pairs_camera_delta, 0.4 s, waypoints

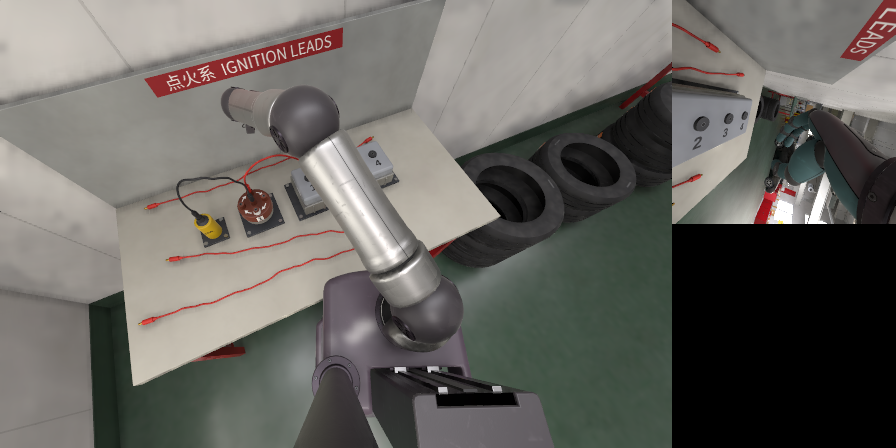R -40 -268 746, 77 54 32, 41 -82 39, 29, tips 15 25 124, 24 69 125, 6 68 125, -9 40 66, -21 39 59. Base. Camera 837, 0 -43 -90

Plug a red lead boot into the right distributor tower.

position x=+19 y=-38 z=+92 rotation rx=+8.3 ry=-23.8 rz=-8.7 grip=-1 thumb thumb_x=-1 thumb_y=-1 thumb_z=+0 index index_x=+0 index_y=+0 index_z=+0 middle middle_x=+0 middle_y=+0 middle_z=+0 ring ring_x=+0 ring_y=+0 ring_z=+0 little little_x=+0 little_y=+0 little_z=+0 | base forward=+0 left=+0 turn_left=+0.0
